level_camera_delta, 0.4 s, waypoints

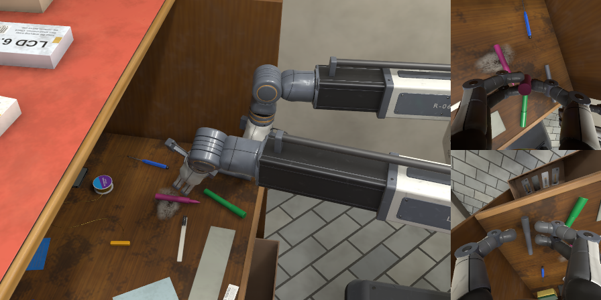R 63 886 884, -10 100 1, -43 -3 -90, 26, tips 0 -22 129, 12 21 130, -12 21 130. L -80 851 816, -19 83 53, 57 -35 75, 8, tips 0 14 129, 12 -10 130, -12 -11 131. Camera 949, 0 69 73, 100 0 0

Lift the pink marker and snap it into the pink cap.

R405510465502484506499t500500500i500500500m500500500 L523456440544492489492t500493496i500506497m500507496
